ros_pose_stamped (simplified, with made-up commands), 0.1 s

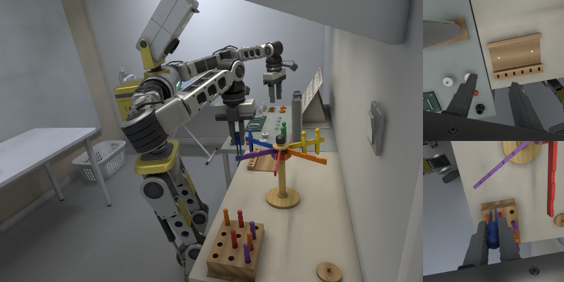R 321 -332 292, 0 -1 -100, 97 -24 0, 14. L 517 98 282, 1 0 -100, -66 -75 0, 45. Base. Camera 301 -1077 628, -7 91 -40, 99 2 -13
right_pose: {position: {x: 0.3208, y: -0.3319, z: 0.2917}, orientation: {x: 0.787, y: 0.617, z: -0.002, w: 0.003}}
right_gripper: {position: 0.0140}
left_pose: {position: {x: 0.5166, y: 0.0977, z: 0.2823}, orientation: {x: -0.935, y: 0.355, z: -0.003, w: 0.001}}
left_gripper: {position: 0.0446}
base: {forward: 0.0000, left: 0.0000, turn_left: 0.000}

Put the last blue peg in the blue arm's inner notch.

right_pose: {position: {x: 0.3466, y: -0.2872, z: 0.2997}, orientation: {x: 0.651, y: 0.759, z: -0.002, w: 0.003}}
right_gripper: {position: 0.0000}
left_pose: {position: {x: 0.5166, y: 0.0978, z: 0.2823}, orientation: {x: -0.935, y: 0.355, z: -0.003, w: 0.000}}
